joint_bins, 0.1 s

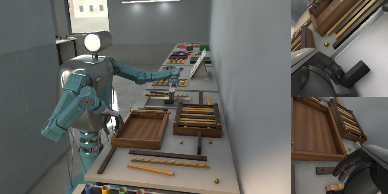R joints 1 56 49 115 94 -105 -35, 352 -454 163, 0 0 -100, 70 72 0, 29, tips 15 24 124, 23 69 126, 6 69 125. L joints 58 41 -23 62 83 -100 -85, 539 360 25, 0 0 -100, -1 100 0, 30, tips 15 -24 124, 23 -69 126, 6 -69 125. Torso joints 231. Base. Camera 743 -1443 686, -21 92 -33, 98 21 -4

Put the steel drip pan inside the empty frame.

128 128 128 128 128 128 128 78 128 128 128 128 128 128 128 128 128 128 128 128 128 128 128 128 79 128 128 128 128 128 128 128 128 128 128 128 128 128
